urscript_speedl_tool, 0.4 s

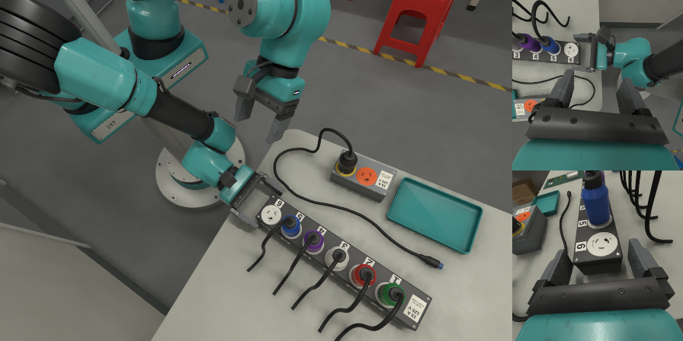R -71 625 194, 77 25 -59, -61 0 -80, 90. L -61 433 296, -40 80 -44, -75 0 67, 70. Camera 671, -14 90 42, 99 15 0

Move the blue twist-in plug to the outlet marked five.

speedl(in_tool([0.037, 0.003, -0.165, 0.00, 0.00, 0.00]), a=5) # right
rq_move(11) # right
speedl(in_tool([0.000, 0.000, 0.000, 0.00, 0.00, 0.00]), a=5) # left
rq_move(66) # left
